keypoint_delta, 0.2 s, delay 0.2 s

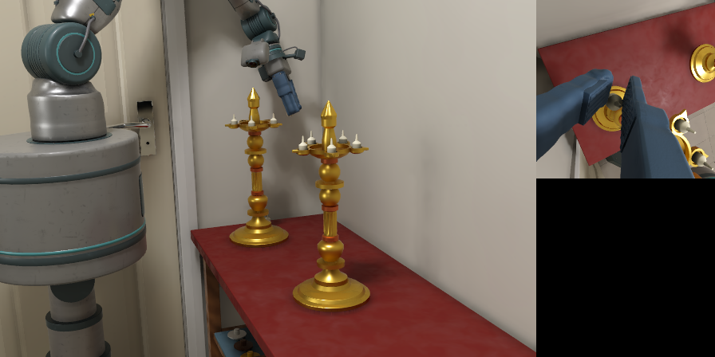R 58 191 1637, 33 90 -30, -29 -20 -93, 15. Base. Camera 520, -1 22 97, 100 3 0

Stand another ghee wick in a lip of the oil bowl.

R452497479485497468473497483 B500500500
